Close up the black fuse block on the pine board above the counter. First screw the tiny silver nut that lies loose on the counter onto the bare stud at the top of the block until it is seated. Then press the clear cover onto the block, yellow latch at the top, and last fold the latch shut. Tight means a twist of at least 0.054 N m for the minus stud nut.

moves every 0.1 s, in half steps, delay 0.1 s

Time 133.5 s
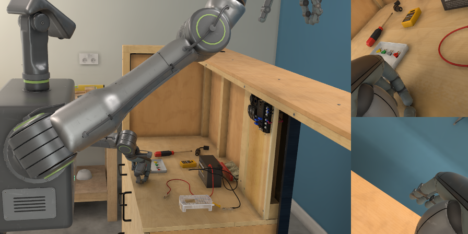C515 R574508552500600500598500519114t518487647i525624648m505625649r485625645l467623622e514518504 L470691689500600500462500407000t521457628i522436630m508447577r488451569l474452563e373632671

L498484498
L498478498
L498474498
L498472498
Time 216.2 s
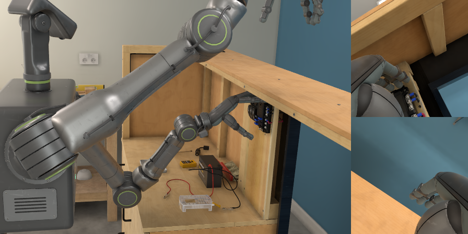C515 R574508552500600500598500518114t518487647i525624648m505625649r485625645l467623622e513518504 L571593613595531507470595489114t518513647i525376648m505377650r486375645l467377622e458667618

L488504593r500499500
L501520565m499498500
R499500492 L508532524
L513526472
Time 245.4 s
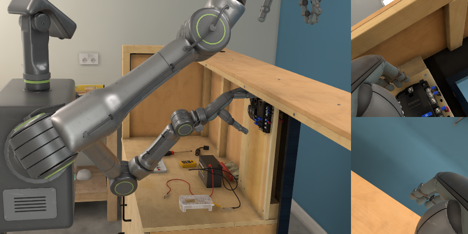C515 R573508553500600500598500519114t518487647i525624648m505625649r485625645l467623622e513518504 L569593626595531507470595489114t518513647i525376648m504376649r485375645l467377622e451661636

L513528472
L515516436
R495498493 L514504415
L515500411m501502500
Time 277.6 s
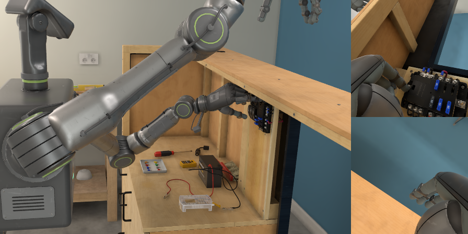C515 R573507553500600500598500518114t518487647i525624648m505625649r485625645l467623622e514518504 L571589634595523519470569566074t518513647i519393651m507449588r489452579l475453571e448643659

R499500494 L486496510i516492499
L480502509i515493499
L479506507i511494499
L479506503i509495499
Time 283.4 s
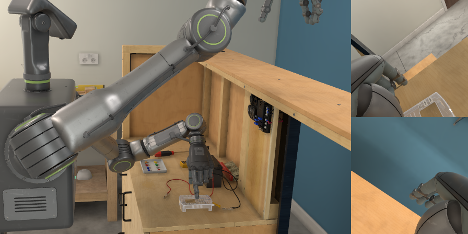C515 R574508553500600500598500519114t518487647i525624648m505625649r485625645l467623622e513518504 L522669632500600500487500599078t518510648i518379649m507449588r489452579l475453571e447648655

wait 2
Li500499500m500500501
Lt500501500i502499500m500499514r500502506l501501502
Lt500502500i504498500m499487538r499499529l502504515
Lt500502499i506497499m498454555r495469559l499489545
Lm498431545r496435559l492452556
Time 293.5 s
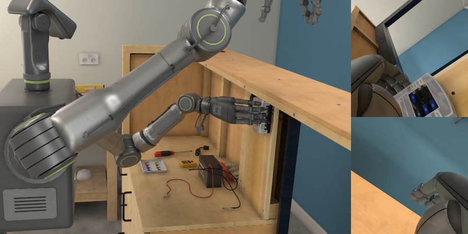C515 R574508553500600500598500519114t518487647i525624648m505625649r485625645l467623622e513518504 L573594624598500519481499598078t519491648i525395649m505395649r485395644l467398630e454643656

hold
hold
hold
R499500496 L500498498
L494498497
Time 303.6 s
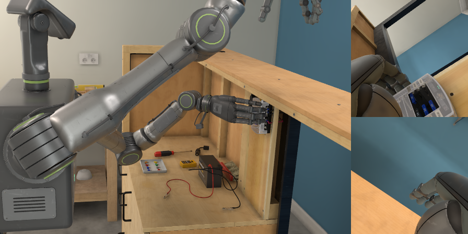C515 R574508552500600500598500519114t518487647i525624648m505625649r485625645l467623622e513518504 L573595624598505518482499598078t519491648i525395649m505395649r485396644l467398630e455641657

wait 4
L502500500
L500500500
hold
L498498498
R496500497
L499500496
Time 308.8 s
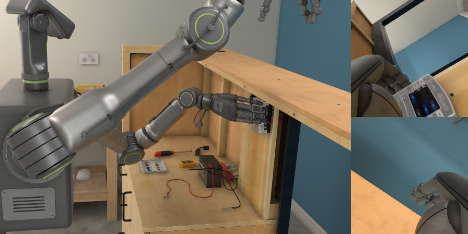C515 R573507553500600500598500519114t518487647i525624648m505625649r485625645l467623622e513518504 L573594624597510521479499598078t520491648i525396649m505396648r486396644l467398630e457640656

L517502507502510500500
L517502507500514500500
L502500498500500500500t500464495r500505500l500500501
hold
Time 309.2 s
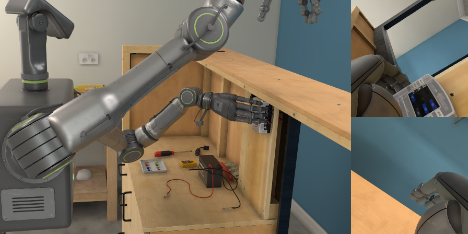C515 R573507552500600500598500519114t518487647i525624648m505625649r485625645l467623622e513518504 L574594625598510516484498599078t520491648i525395649m505395649r485396644l467398630e457638658

hold
L503500496
hold
L505500497
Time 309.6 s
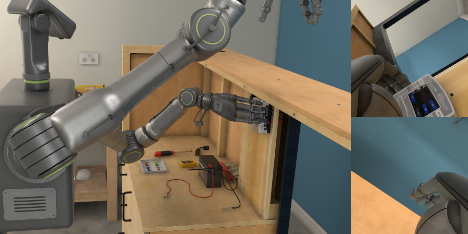C515 R574508553500600500598500519114t518487647i525624648m505625649r485625645l467623622e513518504 L573594624598510518482498598078t520491648i524395649m505396649r485396644l467398631e457639658

L507500497500500498500
R499500494 L511500498501498494500
L511502498502498490500
L513502498502498488500
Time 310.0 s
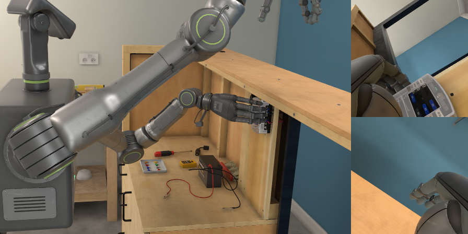C515 R573507553500600500598500519114t518487647i525624648m505625649r485625645l467623622e513518504 L574594624598507518482499598078t520491648i525395649m505396649r485396644l467398631e456640657

L513502498502498488500
R501500496 L513502498502498490500
L513502498501498492500
hold
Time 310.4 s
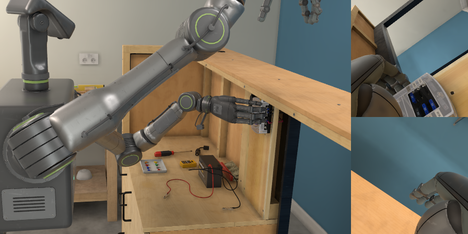C515 R573507553500600500598500519114t518487647i525624648m505625649r485625645l467623622e513518504 L574594624598502519481499598078t520491648i525395649m505396649r485396644l467398631e455642656

L511500498
R501502496
hold
hold
hold
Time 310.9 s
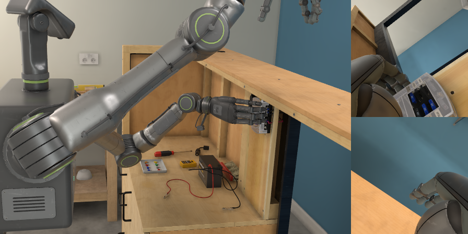C515 R573507553500600500598500519114t518487647i525624648m505625649r485625645l467623622e513518504 L574594624598501519481499598078t520491648i525396649m505396649r485396644l467398631e455643655

L509498497
L505498497
L503500496
L501500494
L499498494
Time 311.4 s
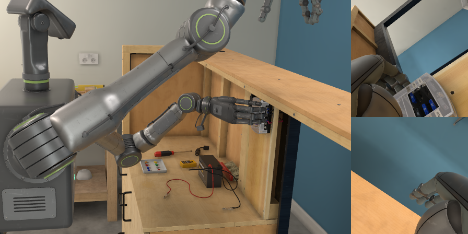C515 R574508553500600500598500519114t518487647i525624648m505625649r485625645l467623622e513518504 L574594624598501519481499598078t520491648i525396649m505396649r485397645l467398631e454643656

L501498494
hold
R497498493
hold
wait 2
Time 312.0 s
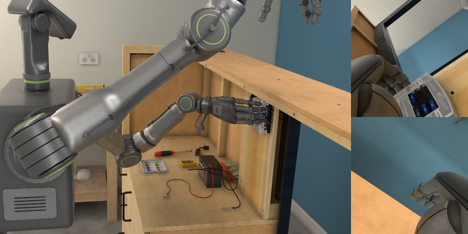C515 R574507553500600500598500519114t518487647i525624648m505625649r485625645l467623622e513518504 L573594624598501519481499598078t520491648i525396649m505396649r485397645l467398631e454643656

L499498496
hold
L497498495
R497500495 L495498495
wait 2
L499498496t501472497i500513500m500507499r500503500l500499500
L503500496t500491500i500505500m500502500r500501500l500499500
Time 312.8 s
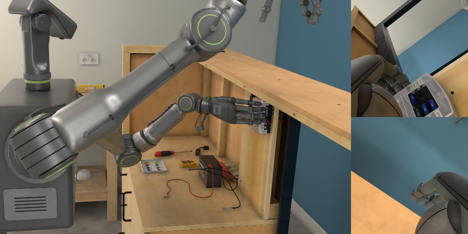C515 R574508553500600500598500519114t518487647i525624648m505625649r485625645l467623622e513518504 L573594624598501519481499598078t520491648i525395649m505396649r485396645l467398631e454642656

L503500496502500500500t500501500i500499500m500499500r500499500
hold
Li500499500m500499500r500499500l500499500
L498498498t501500500i500499500m500499500r500498500
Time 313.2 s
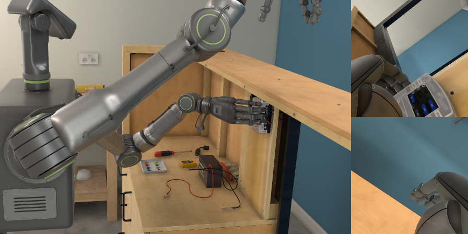C515 R574508553500600500598500519114t518487647i525624648m505625649r485625645l467623622e513518504 L574595624598501519481498598082t519494648i524394649m505394649r485395645l467397631e454643656

L483498493t500502500i500497500m500497500r500496500l500498500
L463496490t500507500i500493500m500494500r500493500l500493498
L444496484498498502500t499511500i500491500m500491500r500491500l500490496
L432494484494496501500t499511500i500490500m500489500r500490500l500490496
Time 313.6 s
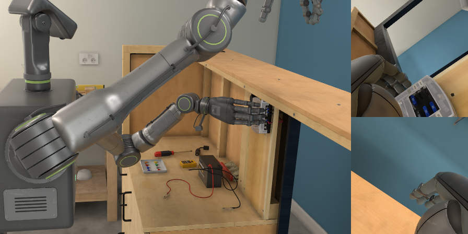C515 R574508553500600500598500519114t518487647i525624648m505625649r485625645l467623622e513518504 L570595623598501519481498598095t519500648i525387649m505389649r485388645l467391629e451643658

L438490481483490503500t499509500i500493501m500489500r500490500l499488495
L452486482473484506500t499508499i500495500m500490500r500491500l499489495
L470482483464480506500i500495499r500493500l499491496
L482484485459480505500
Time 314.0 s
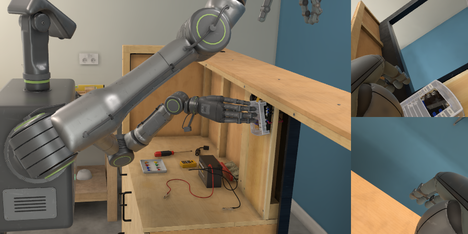C515 R574507553500600500598500519114t518487647i525624648m505625649r485625645l467623622e513518504 L561594621596507526474510596114t518512647i525379649m504376649r485377645l467380624e447644659

L490484488457482503500
L493486491455482501500l500498499
L495486493455484501500
L495486491454484498500
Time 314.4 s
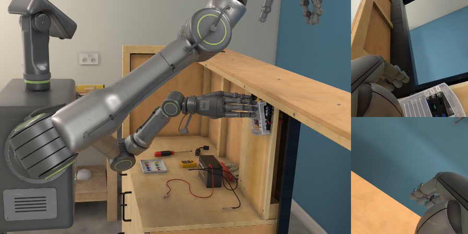C515 R574508553500600500598500519114t518487647i525624648m505625649r485625645l467623622e513518504 L560592621593516533464532588114t518513647i525376648m504375649r485375645l467378623e449648654

L497486491454486498500
L497488491454486498500
L499488494454488496500
L497488493454488494500
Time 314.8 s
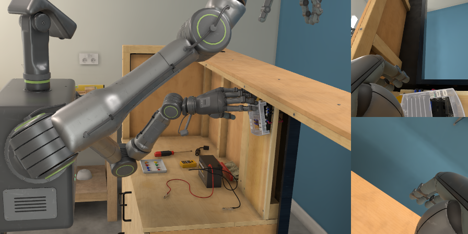C515 R574508553500600500598500519114t518487647i525624648m505625649r485625645l467623622e513518504 L560591620591524535458554573114t518513647i525376648m504375649r485375645l467377622e451651649

L499488496454488494500
L501488496454488494500
L505488497454490494500
L507490495455490492500
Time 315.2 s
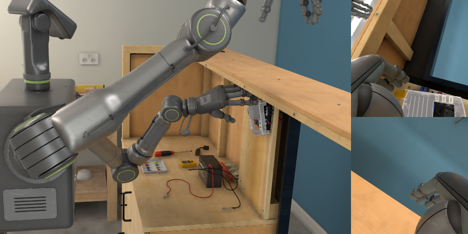C515 R574508553500600500598500519114t518487647i525624648m505625649r485625645l467623622e513518504 L560590620589530533456572554114t518513647i525376648m504375649r485375645l467377622e454655643

L509490497455490492500
L511490498455490492500
L513490498455490492500
L513490498457492493500
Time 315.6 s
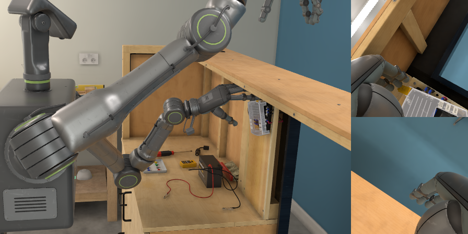C515 R574508553500600500598500519114t518487647i525624648m505625649r485625645l467623622e513518504 L562589620589535529457585531114t518513647i525376648m504375649r485375645l467377622e457658637

L509492497465492494500
L506494499475494494500
hold
hold
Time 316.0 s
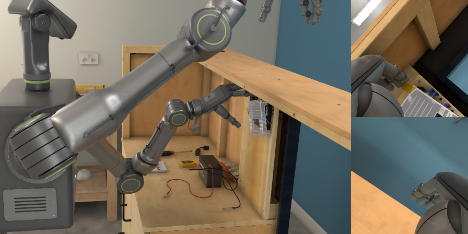C515 R574508553500600500598500519114t518487647i525624648m505625649r485625645l467623622e513518504 L564588619589537526459590515114t518513647i525376648m505375649r485375645l467377622e459659632

L498496498498500500500
hold
hold
hold
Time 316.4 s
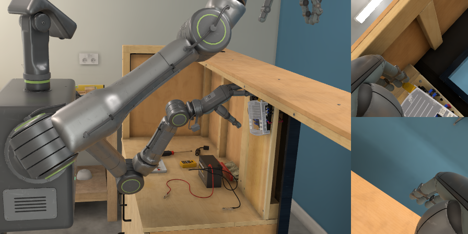C515 R574508553500600500598500519114t518487647i525624648m505625649r485625645l467623622e513518504 L564588620589537526459590514114t518513647i525376648m505375649r485375645l467377622e459659632

hold
hold
L496498497
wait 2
L479498494t500497501i500506501m500504500r500503500l500502501
L461498489504500501500t500496501i500508501m500505500r500505500l500504502
L459502489516500501500t500496501m500505500l500503502
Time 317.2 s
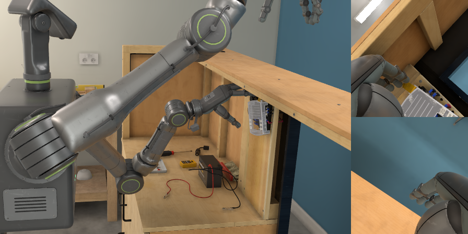C515 R574508553500600500598500519114t518487647i525624648m505625649r485625645l467623622e513518504 L563588619589537526459590514114t518511647i525379649m505377649r485377645l467378623e459659632

L469504491530502501500t500495500m500505500r500505500
L485508493542504503500t500495501i500501500m500501500l500502501
L493510493548504504500t500485502i500507501m500504500l500502501
L497512493550504504500t500499500i501500500m500502500
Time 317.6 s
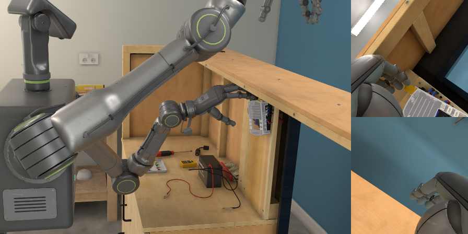C515 R574508553500600500598500519114t518487647i525624648m505625649r485625645l467623622e513518504 L558589619589532532458585532101t518503649i525385650m505382649r485383645l467384626e454661634

L497512493550504502500t500494500i500503500m500503500
L497512493550506502500t500507498i500496499m500501500
L499512494550506502500m500499500
L501514496550506502500m500499500
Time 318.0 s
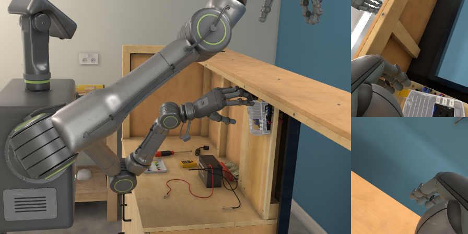C515 R574508553500600500598500519114t518487647i525624648m505625649r485625645l467623622e513518504 L558591618590524537458572555100t518503648i525385649m505384649r485383645l467384626e451661637

L503514496551504500500t500502500
L503516496551504500500
L503516496551504499500
L505516497551506499500
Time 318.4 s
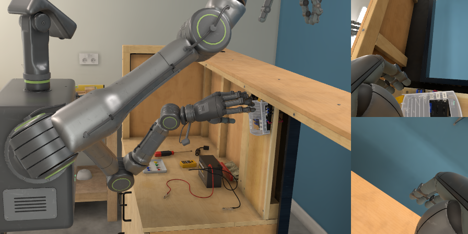C515 R574508553500600500598500519114t518487647i525624648m505625649r485625645l467623622e513518504 L559594618590513541459553574103t518505648i525384649m505383649r485383645l467384626e449661639

L508516499549506496500
L514516500549506496500
L518516501545504496500
L516512501539504495500
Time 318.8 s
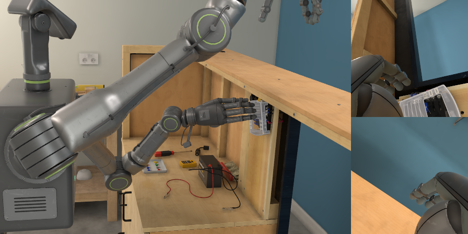C515 R574508553500600500598500519114t518487647i525624648m505625649r485625645l467623622e513518504 L561596618592500540462531587103t518505648i525384649m505383649r485383645l467384626e447660640

L514510500529502497500
L506504499519502497500
hold
hold
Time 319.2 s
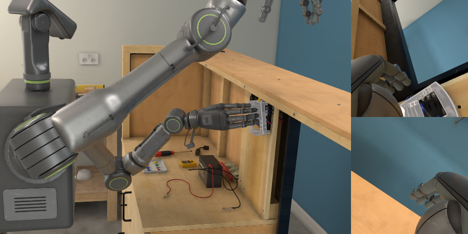C515 R574508553500600500598500519114t518487647i525624648m505625649r485625645l467623622e513518504 L563597619592493538464520591103t518505648i525384649m505383649r485383645l467384626e447660641

hold
hold
L514496502500500502500t500499500i500503500m500502500r500502500l500502501
L528494505i500502500m500501500r500504500
L537494508499500504500t500490501i500506501m500503500
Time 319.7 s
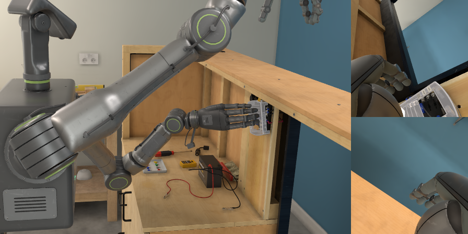C515 R574508553500600500598500519114t518487647i525624648m505625649r485625645l467623622e513518504 L565597619592493538464520591101t518504648i525386649m505385649r485384645l467385627e448660641

L537496510t500499500i500501500m500501500r500501500
L531494509t500498500i500502500m500501500r500501500
L525496508t500490500i500506500m500504500
L515494505t500501500i500499500m500502500
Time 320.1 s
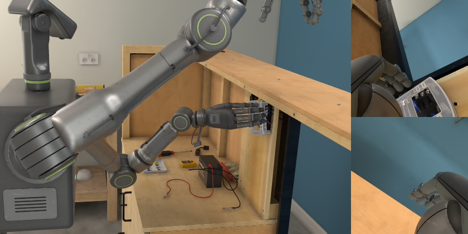C515 R574508553500600500598500519114t518487647i525624648m505625649r485625645l467623622e513518504 L571597621592495538463519591093t518499649i525390649m505386649r485386645l467386627e452658641

Lm500501500
Lt500507499
hold
L498498498
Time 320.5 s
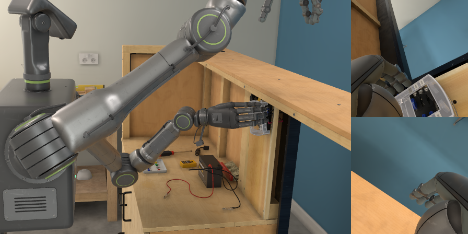C515 R574508553500600500598500519114t518487647i525624648m505625649r485625645l467623622e513518504 L572597622592495538463520591096t518501648i525388649m505388649r485387645l467386627e453657641

hold
Lt500496500i500503500m500504500r500503500l500503501
Lt500494500i500505500m500505500r500505500l500504502
Lt500494500m500505500r500505500
Lt500494500i500505500m500505500r500505500l500502501
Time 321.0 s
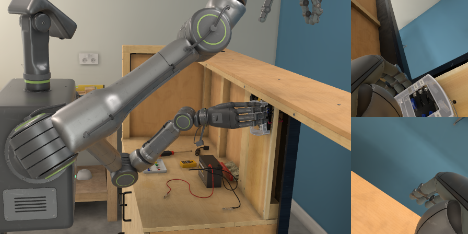C515 R574508553500600500598500519114t518487647i525624648m505625649r485625645l467623622e513518504 L572597622592495538463520591087t518497648i525392649m505392649r485391645l467389628e453657641

Lt500494500i500505500m500505500r500505500l500505502
Lt500495500i500505500m500505500r500505500l500506502
Lt500499500i501500500m500501500r500505500l500504501
Lt500489500i500504500m500502500r500501500l500504500
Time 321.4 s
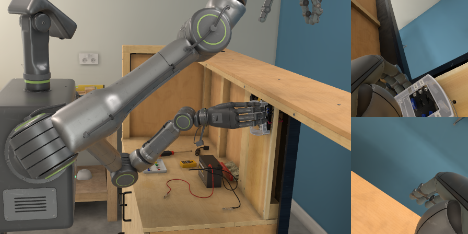C515 R574508553500600500598500519114t518487647i525624648m505625649r485625645l467623622e513518504 L572597622592495538463520591081t518494648i525395649m505395649r485395645l468394630e453657641

Lt501477499i500510500m500505499r500502500
Lt501469498i499514500m500507499r500503500
Lt501471498
Lt501471497i500516499m500510499l500502500
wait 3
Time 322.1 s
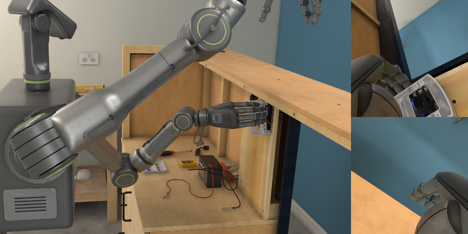C515 R574508553500600500598500519114t518487647i525624648m505625649r485625645l467623622e513518504 L572597622592495538463519591078t518492648i525396649m505396649r485395645l468399630e453657641

hold
L487496492
L478494488
L470492487502502500500
L471490491506506503500
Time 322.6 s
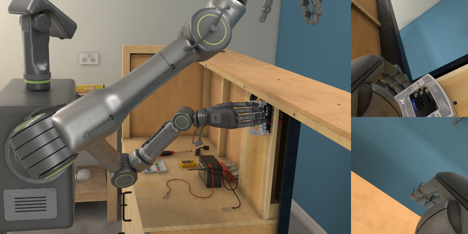C515 R574508553500600500598500519114t518487647i525624648m505625649r485625645l467623622e513518504 L569596621592495538463519591078t518492648i525396649m505396649r485395645l468399630e451658641

L478490500511514506500
L486490508516520511500
L492490513520524512500
L496488513522524514500
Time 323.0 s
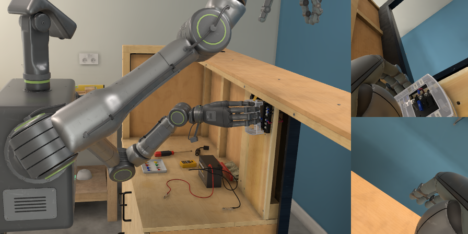C515 R574508553500600500598500519114t518487647i525624648m505625649r485625645l467623622e513518504 L567595621595496529471511595078t518492648i525396649m505396649r485395645l468399630e449652650

L496488511518520511500
L497488508513516508500
L495492503507510505500
hold
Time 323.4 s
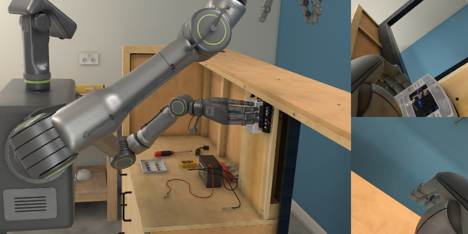C515 R574508553500600500598500519114t518487647i525624648m505625649r485625645l467623622e513518504 L567594623598499520480502598078t518492648i525396649m505396649r485395645l468399630e448645657

hold
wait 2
L505496497502500500500
L511496498504500501500
L516496499
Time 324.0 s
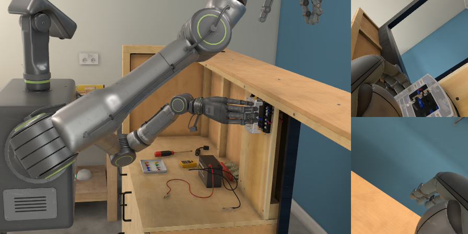C515 R574508553500600500598500519114t518487647i525624648m505625649r485625645l467623622e513518504 L567594623598500519481500598078t518492648i525396649m505396649r485395645l468399630e449643658

L516498501
L516498501
L514496500
L512496500
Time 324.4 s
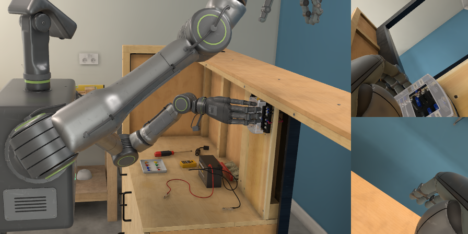C515 R574508553500600500598500519114t518487647i525624648m505625649r485625645l467623622e513518504 L570594623598500519481499598078t518492648i525396649m505396649r485395645l468399630e452643657

L510496500
L508498499
L506498499
L506498499
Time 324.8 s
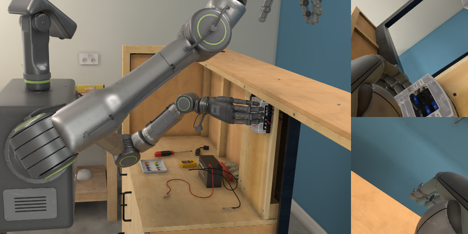C515 R574508553500600500598500519114t518487647i525624648m505625649r485625645l467623622e513518504 L572594624598500519481499598078t518492648i525396649m505396649r485395645l468399630e453643656

L506496499
L507496497
L507496497
L509498497
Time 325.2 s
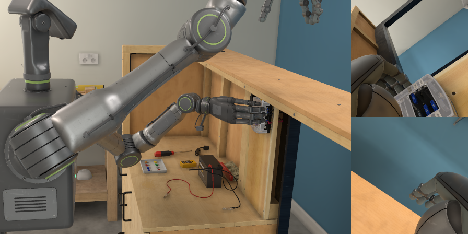C515 R574508553500600500598500519114t518487647i525624648m505625649r485625645l467623622e513518504 L573594624598500519481499598078t518492648i525396649m505396649r485396645l468399630e454643656

L510498500
L510498500
Lt500471497i499515500m501509500r501504500
hold
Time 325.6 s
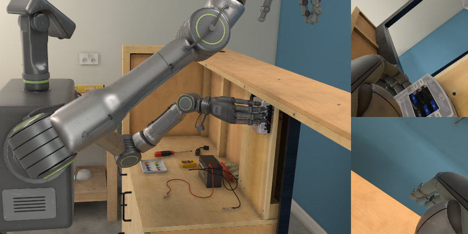C515 R573507553500600500598500519114t518487647i525624648m505625649r485625645l467623622e513518504 L573594624598500518482499598078t518492648i525396649m505396649r485396645l468399630e454643656

hold
L506498499
L502498498
L498498498
L496498497
hold
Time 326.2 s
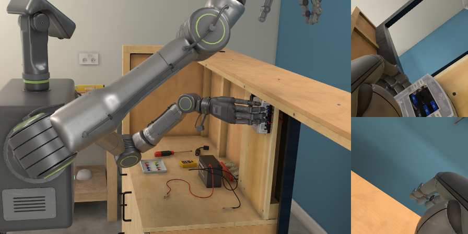C515 R574508553500600500598500519114t518487647i525624648m505625649r485625645l467623622e513518504 L573594624598500518482499598078t518492648i525396649m505396649r485396645l468399630e454643656

hold
hold
L500498498t500485499i500508500m500504499r500502500
L502498498t500501500i500501500m500501500r500501500
Li500499500m500499500r500499500l500499500
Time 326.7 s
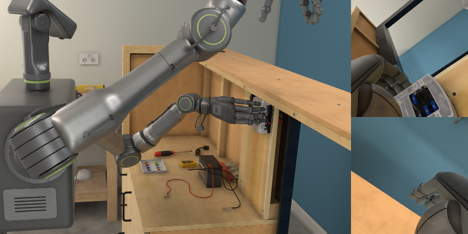C515 R574508553500600500598500519114t518487647i525624648m505625649r485625645l467623622e513518504 L573594624598500518482499598079t518493648i525396649m505396649r485396645l468399630e454643656

L502498498
Lt500499500i500499500m500499500r500498500l500498500
Lt500501500i500499500m500499500r500498500l500498500
Lt500505500i500495500m500495500r500495500l500497500
